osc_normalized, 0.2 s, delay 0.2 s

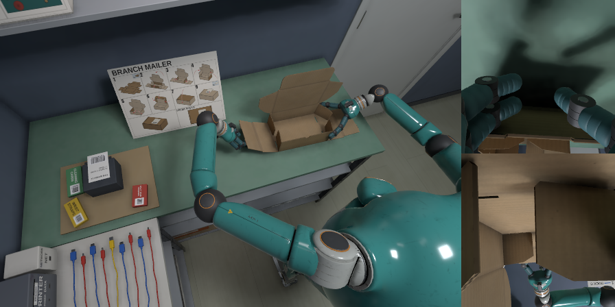R 526 -96 53, -1 86 -51, -100 0 1, 126, tips 0 -91 135, 12 76 145, -12 77 144. L 541 284 57, 5 -56 -83, 100 8 1, 28, tips 0 23 145, 12 -22 146, -12 -22 147. Base. Camera 41 486 959, 44 -14 -89, -28 -96 1

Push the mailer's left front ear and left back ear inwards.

[0.000, 0.000, 0.000, 0.000, 0.000, 0.000, -1.00, 0.000, 0.002, 0.001, 0.000, -0.009, 0.001, 0.000, -0.012, 0.008, 0.000, -0.020, 0.008, 0.010, -0.009, -0.009, 0.55, 0.000, 0.000, 0.000, 0.000, 0.000, 0.000, 0.000, 0.000, 0.000, 0.000, 0.000, 0.000]
